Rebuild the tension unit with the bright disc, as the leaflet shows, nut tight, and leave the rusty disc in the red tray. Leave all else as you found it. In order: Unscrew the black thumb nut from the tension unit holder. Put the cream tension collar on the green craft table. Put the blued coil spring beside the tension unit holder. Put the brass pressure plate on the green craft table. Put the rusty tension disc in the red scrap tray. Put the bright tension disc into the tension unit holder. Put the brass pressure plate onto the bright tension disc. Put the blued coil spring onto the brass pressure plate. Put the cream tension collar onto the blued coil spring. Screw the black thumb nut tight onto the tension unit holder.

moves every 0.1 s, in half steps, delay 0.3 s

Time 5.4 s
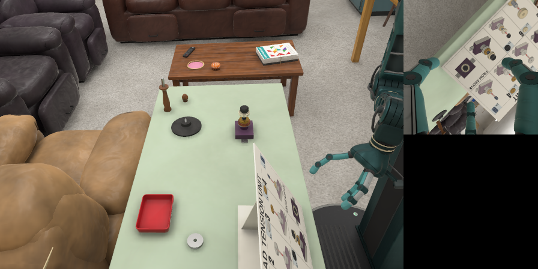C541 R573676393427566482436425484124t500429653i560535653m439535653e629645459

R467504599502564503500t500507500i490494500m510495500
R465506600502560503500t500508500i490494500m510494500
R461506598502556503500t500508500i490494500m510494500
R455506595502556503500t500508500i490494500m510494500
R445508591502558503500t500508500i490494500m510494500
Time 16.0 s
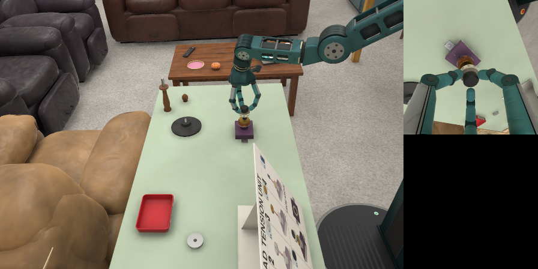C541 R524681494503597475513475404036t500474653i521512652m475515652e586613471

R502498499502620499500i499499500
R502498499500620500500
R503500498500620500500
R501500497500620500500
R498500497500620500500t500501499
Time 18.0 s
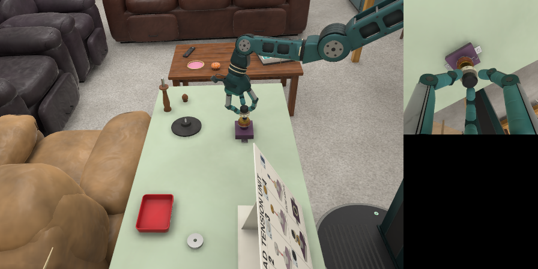C541 R523681495523597510589475539036t500473652i522513652m477513652e588613473

hold
hold
hold
R500502500499498498500t500503500i498499500m502499500
R502502499501496497500t500505500i496498500m504498500
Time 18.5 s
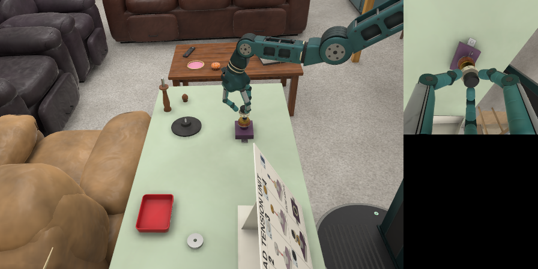C541 R523681495524597497596476488036t500473652i522513652m477513652e588615472

R500500500502492499500t500505500
R502502499500488500500t500505500i496498500m499500500
R500500500498482501500t500505500i501500500
R500500500500470500500t500505500
R501500497500436500500t500503499i495497498m505497499
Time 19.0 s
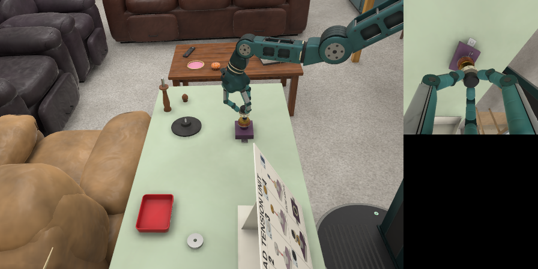C541 R523682494525597499597475494030t500478652i520511653m478513653e588614472

R504500495499402498500t500506496i489494495m512493495
R504500495499384498500t500509495i486492494m516491494
R505500497498382501500t500511495i486492494m516491493
R506500498498380501500t500512495i486492493m517490492
R506498501499380498500t500513494i485491492
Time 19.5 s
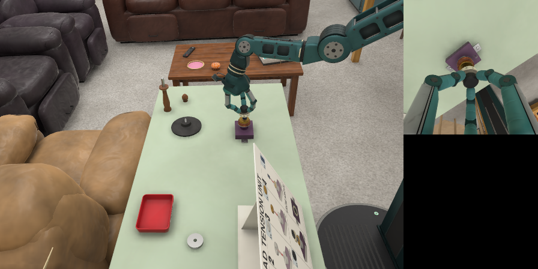C541 R523682494521597514580475555027t500480652i518510652m479512652e587613473

R506500501499382498500
R505500504499382498500
R506498506499382498500
R504498507500380500500
R504498509502380499500
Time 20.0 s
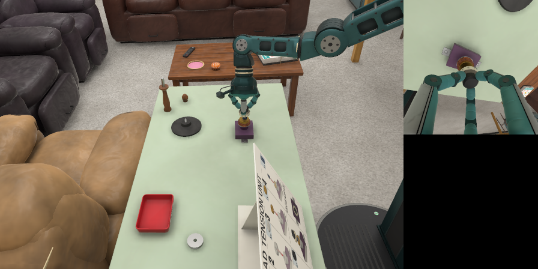C541 R523682493497597524488476596026t500480652i517510652m479512652e584608475

R502498511502380499500
R501498512502382499500
R498498511502382499500t500512495i486492493m516489492
R496498512503382501500m516489492
R493498512501380502500m516489492
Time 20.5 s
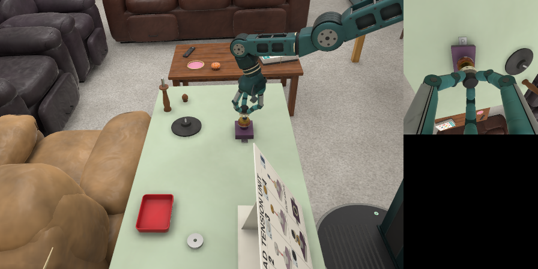C541 R524682493477597507409476533026t500480652i517510652m479512652e581604474

R492498510502380503500m516489492
R491498508504380502500t500513494m516489492
R488498508504380502500m516489492
R487498506502380503500m516489492
R488498503502380503500i485491492m516489491
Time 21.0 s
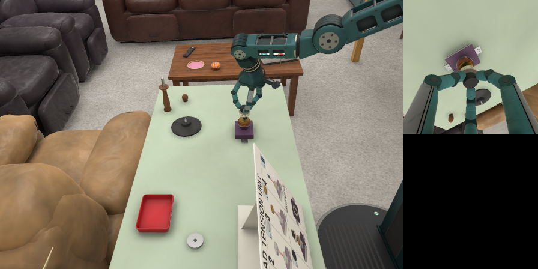C541 R525682494481597484422475443026t500480652i517510652m479512652e582606473

R488498503501380504500i485491492m516489492
R488498501501380504500m516488492
R489498498501380504500m516488492
R491498497499380503500t500512495i485491492m516488492
R492498496499390503500i485491492m516488492
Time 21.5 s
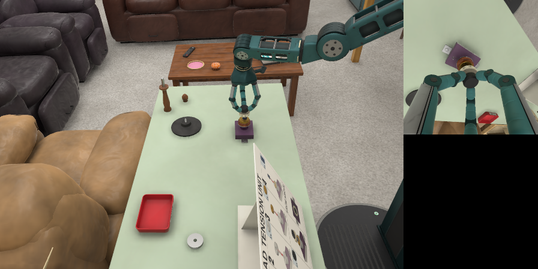C541 R524681495506597475515474405026t500480652i518510652m479512652e585611472

R493498497501430504500i485491492m516488491
R496498498499474503500m516488491
Ri485490492m516488491
Rm516488491
Rt500509496i489493494m512491494
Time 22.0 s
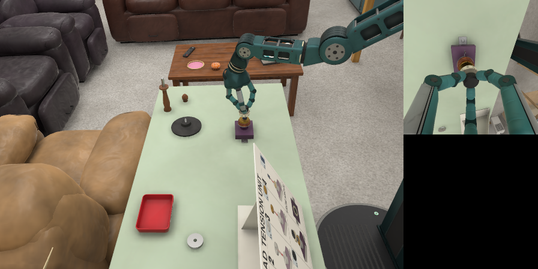C541 R524681495521597487583475450026t500481652i518510652m479512652e588614472

R498498497501504502500t500503499i496497498m504497498
R498498497501508502500t500499500i501500500m499500500
R499498498500514500500t500498500m499501500
R499498498500528500500t500498500i501501500m498501500
R500500500500564500500t500498500i501501500m498501500
R503500501500600500500t500497500i502501500m497501500
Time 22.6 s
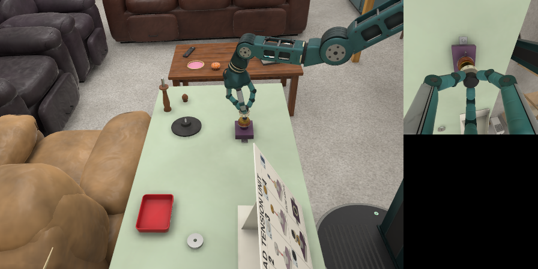C541 R524681495520597487582476448028t500480652i519511652m478512653e588615471

R503500501502618499500i502501499m499500500
R504500502502620499500
R504500502502622499500
R504500502502620499500t500499500
R502500499502620499500t500498500
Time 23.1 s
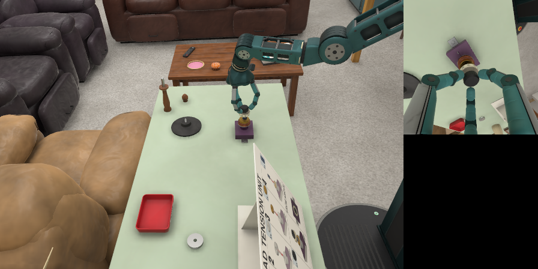C541 R523681494506597476523475406035t500476652i522513652m476514653e586613471

R503500498500620500500
R503498498500620500500
R503500498499620498500
R501498497499620498500
R501500497499620498500
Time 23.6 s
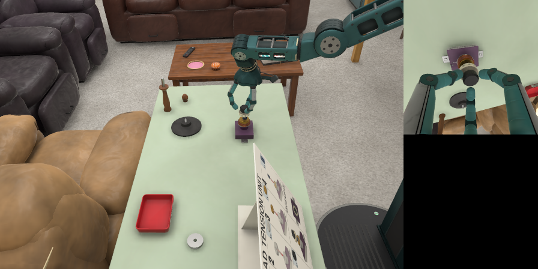C541 R524681494481597484426475437037t500474652i523513652m476514653e583608472

R501500497500620500500
R501500497500620500500
R499500498500620500500
R497498499500620500500
R497500499500620500500
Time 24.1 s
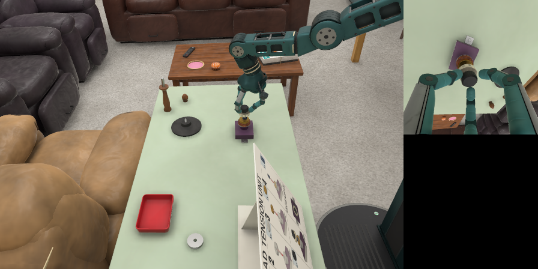C541 R524681494477597507407476528037t500473652i523513652m476514653e581604474

R497502499500620500500
R498500501500620500500
R498500501500620500500
R498500501500620500500
R497500502501620502500
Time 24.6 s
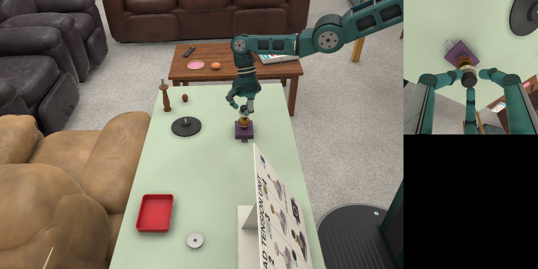C541 R523681494499597525494475597037t500473652i523513652m476514653e584608475

R497502502501620502500
R498500501501620502500
R499500503501620502500
R499500503501612502500
R498502501500572500500
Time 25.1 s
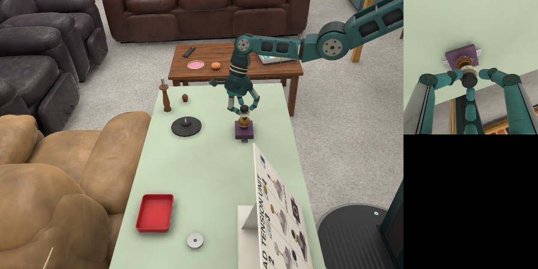C541 R523681494522597512584475549037t500473652i523513652m476514653e587613473

R499502498500526500500
hold
R502500499
Rt500502500i499499501m503498500
R502500499500498500500t500505500i497498501m505497500
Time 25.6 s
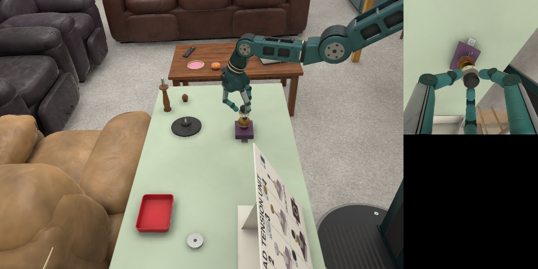C541 R523681494524597497596476488037t500473652i523513652m476514653e588614472

R502500499500494500500
R502500499500492500500t500504500i495497500m505497500
R501500502500490500500t500505500i495497499m500500499
R500500500500482500500i499499499
R500500500500470500500t500502499i495497498m506496498
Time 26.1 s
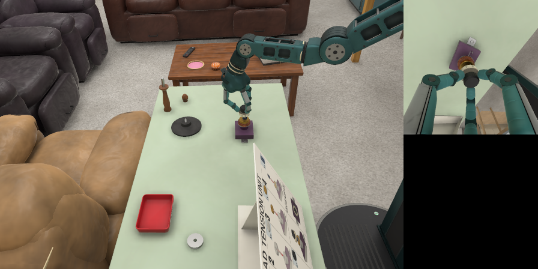C541 R523681494524597498597476491030t500478652i521512653m479512653e588615472

R502500499500436500500t500506497i489494495m513492495
R502500496500400500500t500508496i486492494m516491494
R502500496500384500500t500509496i487493494m515491493
R503500498499382498500t500511495i486492493m516491492
R504500499499380498500t500512494i484491492m517490491
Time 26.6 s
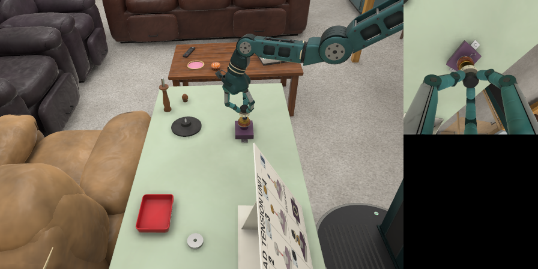C541 R523682494524597507593475526027t500479652i519511653m480512653e588614472

R503500501499380498500i484491491m518490491
R504500502499380498500
R505498504499380498500
R503498505499380498500
R503498505499382498500
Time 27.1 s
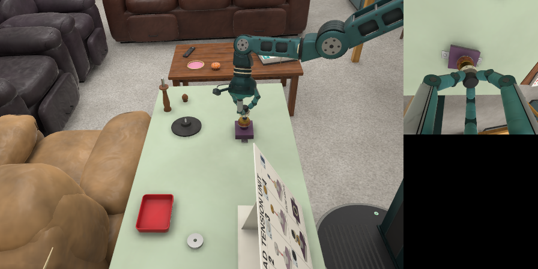C541 R524682494502597525509475596026t500479652i518510652m481511653e585609474

R502498506500382500500
R502498506500380500500
R500498507502380499500
R498498508502382499500
R498498508503382501500
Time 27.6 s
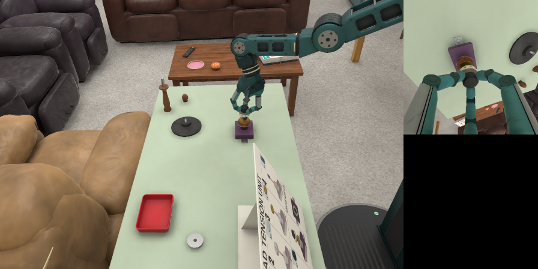C541 R524682494479597512418476552026t500479652i518510652m481511652e582605475

R496498508503380501500
R496498508503380501500
R494498506503380501500
R492498506501380502500i484491492m516489491
R493498504501380502500m516489491
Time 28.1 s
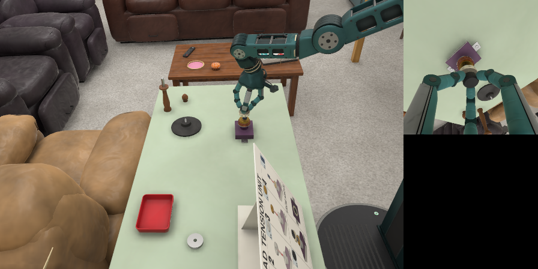C541 R524681494478597489411476461026t500479652i518511652m481511652e582606473

R492498503501382502500m516489492
R492498503501382502500m516489492
R493498500501382502500m516489492
R494498499499380503500m516489491
R494498499498380501500m516489491
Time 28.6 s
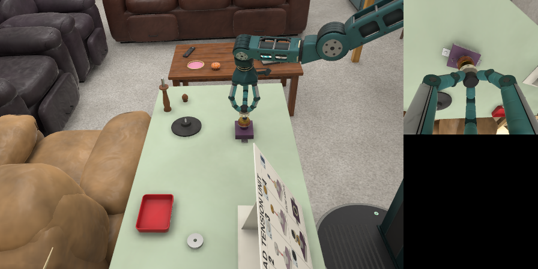C541 R524681494500597475494475403026t500479652i519511652m481511652e585611471

R494498499500390500500m516489491
R497498499501430502500m516489491
R498498501m516489491
R498498501498496501500m517488491
Rm517488491
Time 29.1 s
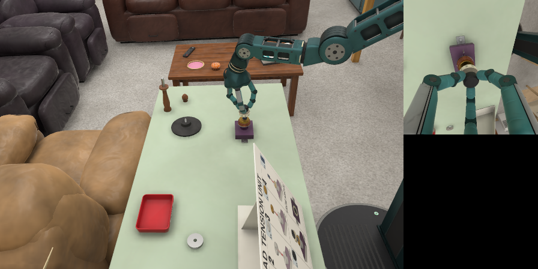C541 R524681494521597487580475446026t500480651i519511653m481511653e588614471

Rm517488491
Rt500509497i487493494m513491494
R498498501500504500500t500503499i496497498m505497498
R498498501500508500500t500499500i501500500m499500500
R498500501500516500500t500499500
R500500500502528499500t500498500i501501500m499501500
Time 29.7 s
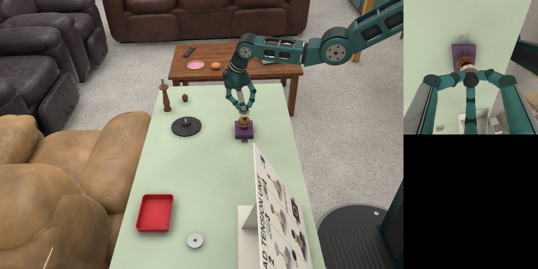C541 R524681494521597488583476450026t500480651i519511653m481511653e588615471

R503500501501564497500t500497500i501501500m499501500
R506500501499600498500t500497500i502501499m498501499
R506500501500616500500i502501499
R506502501502620499500
R504502499502620499500t500499500m499501500
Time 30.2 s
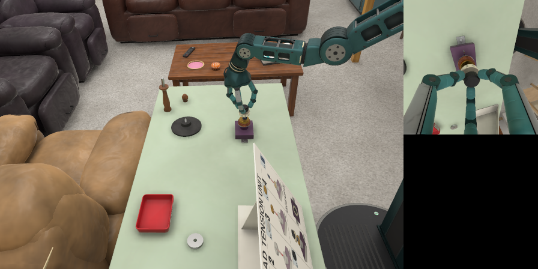C541 R523681495517597483568476431031t500478652i522512653m479512653e588614471

R504500499502620499500t500498500
R503500498500620500500
R503500498500620500500
R502500499499620498500
R502500499499620498500t500499501
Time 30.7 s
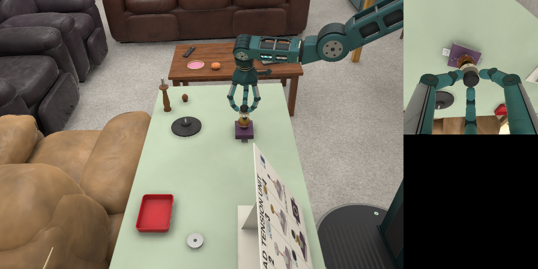C541 R524681494492597477470476408036t500475652i523514652m477513652e585611471

R501498497500620500500
R502498496502620499500
R501500497500620500500
R501500497500620500500
R499500498500620500500
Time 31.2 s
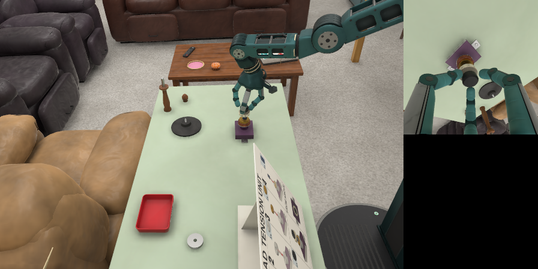C541 R524681494475597500403475496037t500473653i523514652m477513652e581605473

R497500499500620500500
R497500499498620501500
R498500501498620501500
R498500501500620500500
R497500499500620500500
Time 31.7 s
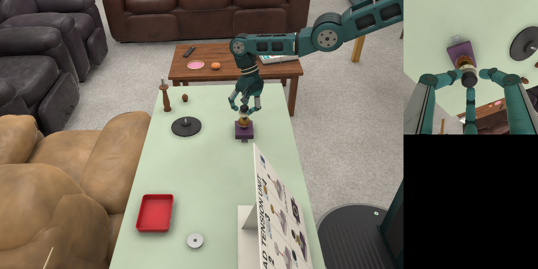C541 R524681494489597522453475585038t500473653i523514652m477513652e583606475

R496500501501620502500
R497500502501620502500
R499502503501620502500
R499500503501620502500
R499500503501620502500
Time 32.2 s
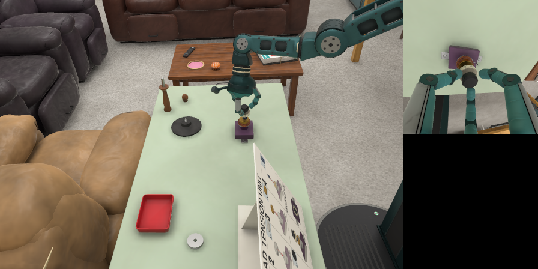C541 R523681494512597522546475585037t500473653i523514652m477513652e586610474

R498500501501612502500
R498502501500570500500
R497500499500526500500
hold
R502500499
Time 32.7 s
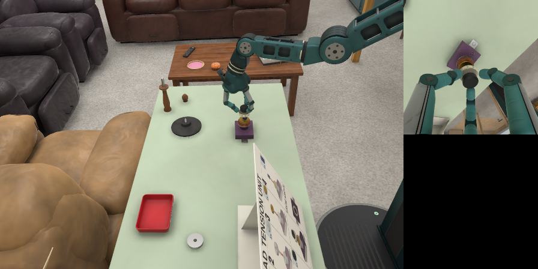C541 R523681494524597498597476492037t500473653i523514652m477513652e588614472

hold
hold
R500500500500498500500t500504500i498499500m502499500
R500502500500494500500t500506500i496498500m504497500
R500502500500492500500t500506500
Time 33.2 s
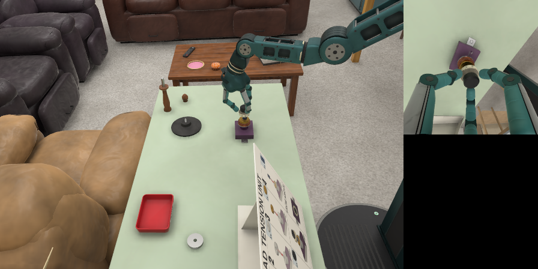C541 R523681494524597497596475488037t500473653i523514652m477513652e588614472

R500500500500490500500t500506500i496498500m505497500
R500500500500482500500t500501499i496498500m500500499
R502500499500470500500t500503499i499499500m503498499
R502500499500436500500t500507497i493496497m509495496
R502500496500402500500t500512495i488493493m515491493
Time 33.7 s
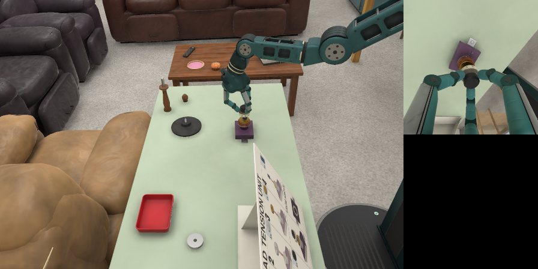C541 R523682494524597499597476495030t500478653i520512653m479512653e588614472

R503500498500384500500
R504498499499380498500t500512495i487493494m515491493
R504498499499380498500t500513494i486492493m517490492
R504498502499380498500t500514494i485492492m517490491
R505498504499380498500
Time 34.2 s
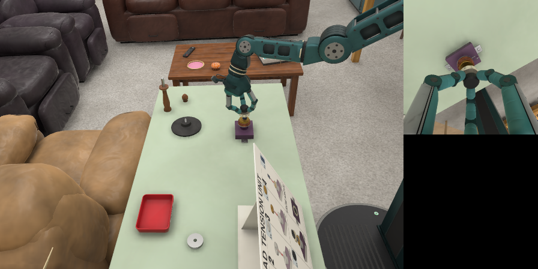C541 R523682494520597515580475554027t500480652i519511652m480512652e588614473

R503498505499380498500
R504498507500382500500
R503498508500382500500
R501498509502380499500
R498498508502380499500
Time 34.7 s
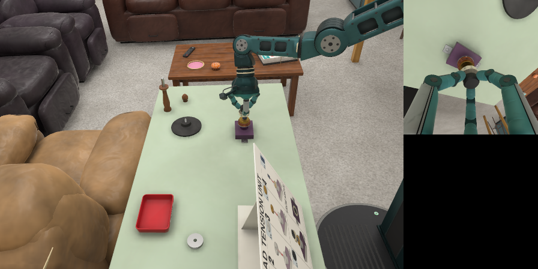C541 R524682493494597523477476594026t500480652i518511652m480512652e584608475

R498498508503380501500
R497498509503380501500
R494498509503380501500
R494498509503382501500
R493496507503380501500
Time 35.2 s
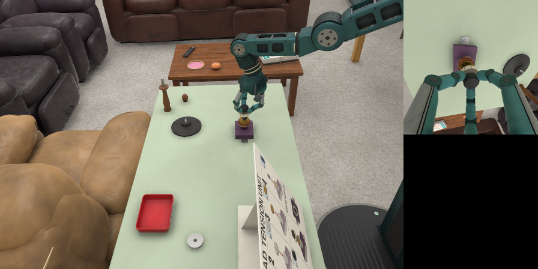C541 R525682494476597505406476523026t500480652i519511652m480511652e582605474

R492496506504380502500
R491498504502380503500
R491498504501380502500
R491496501501380502500
R491496501501380502500
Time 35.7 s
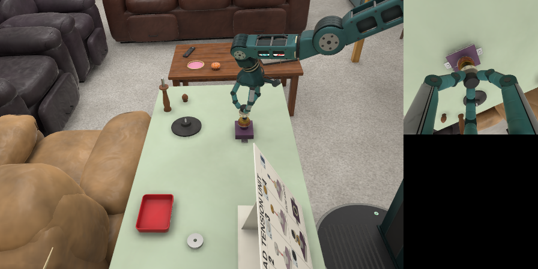C541 R525682495485597481436476427026t500480652i519511652m481511652e584609472

R492498498499380503500
R493498497499380503500
R495496496499382503500
R495496496498390501500
R496498498498430501500
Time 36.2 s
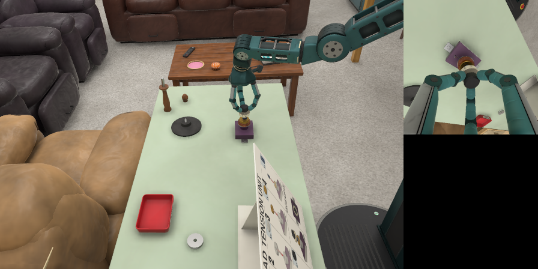C541 R524682495508597477526475407026t500480652i519511652m481511652e586612471

R500498500499474503500
R500496500
hold
Rt500511495i485492493m515491493
R500498500499502498500t500505498i493496497m507496497
